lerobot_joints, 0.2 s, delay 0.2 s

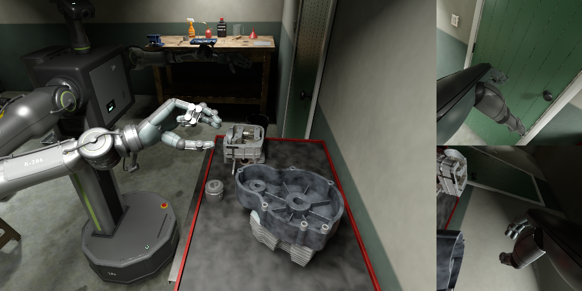R joints 7 90 116 32 2 -4, 650 -469 288, 99 -6 -16, 12 91 40, 45, tips 18 24 148, 28 87 149, 8 88 149, -12 48 79, -26 47 71. L joints 8 75 116 35 -40 109, 668 512 146, 70 -54 -48, -67 -72 -18, 114, tips 18 13 147, 25 -124 148, 5 -124 149, -15 -125 145, -33 -123 122. Torso joints 695. Camera 744 -974 600, -13 82 -56, 99 14 -3
{"right_j1.pos": 7.1, "right_j2.pos": 90.1, "right_j3.pos": 116.3, "right_j4.pos": 31.5, "right_j5.pos": 1.7, "right_j6.pos": -3.5, "right_grip.pos": 40, "right_thumb_x.pos": 18.0, "right_thumb_y.pos": 24.3, "right_thumb_z.pos": 148.2, "right_index_x.pos": 28.0, "right_index_y.pos": 87.2, "right_index_z.pos": 149.2, "right_middle_x.pos": 7.7, "right_middle_y.pos": 87.6, "right_middle_z.pos": 148.9, "right_ring_x.pos": -11.8, "right_ring_y.pos": 47.9, "right_ring_z.pos": 78.9, "right_little_x.pos": -25.7, "right_little_y.pos": 46.5, "right_little_z.pos": 71.0, "left_j1.pos": 7.8, "left_j2.pos": 74.6, "left_j3.pos": 115.8, "left_j4.pos": 34.8, "left_j5.pos": -40.0, "left_j6.pos": 108.7, "left_grip.pos": 100, "left_thumb_x.pos": 17.9, "left_thumb_y.pos": 12.6, "left_thumb_z.pos": 147.0, "left_index_x.pos": 25.1, "left_index_y.pos": -124.1, "left_index_z.pos": 148.4, "left_middle_x.pos": 4.7, "left_middle_y.pos": -124.5, "left_middle_z.pos": 149.1, "left_ring_x.pos": -14.9, "left_ring_y.pos": -125.3, "left_ring_z.pos": 144.7, "left_little_x.pos": -33.4, "left_little_y.pos": -123.0, "left_little_z.pos": 122.4, "t1.pos": 694.9}

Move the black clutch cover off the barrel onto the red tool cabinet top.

{"right_j1.pos": 13.4, "right_j2.pos": 82.2, "right_j3.pos": 116.9, "right_j4.pos": 33.8, "right_j5.pos": -15.1, "right_j6.pos": 4.7, "right_grip.pos": 40, "right_thumb_x.pos": 18.1, "right_thumb_y.pos": 24.2, "right_thumb_z.pos": 148.2, "right_index_x.pos": 28.0, "right_index_y.pos": 87.3, "right_index_z.pos": 149.2, "right_middle_x.pos": 7.6, "right_middle_y.pos": 87.9, "right_middle_z.pos": 148.9, "right_ring_x.pos": -11.8, "right_ring_y.pos": 48.0, "right_ring_z.pos": 79.0, "right_little_x.pos": -25.5, "right_little_y.pos": 46.6, "right_little_z.pos": 70.9, "left_j1.pos": 7.7, "left_j2.pos": 74.6, "left_j3.pos": 115.8, "left_j4.pos": 34.8, "left_j5.pos": -40.0, "left_j6.pos": 108.8, "left_grip.pos": 100, "left_thumb_x.pos": 17.9, "left_thumb_y.pos": 12.6, "left_thumb_z.pos": 147.0, "left_index_x.pos": 25.1, "left_index_y.pos": -124.1, "left_index_z.pos": 148.4, "left_middle_x.pos": 4.7, "left_middle_y.pos": -124.5, "left_middle_z.pos": 149.1, "left_ring_x.pos": -14.9, "left_ring_y.pos": -125.3, "left_ring_z.pos": 144.7, "left_little_x.pos": -33.4, "left_little_y.pos": -123.0, "left_little_z.pos": 122.4, "t1.pos": 694.9}
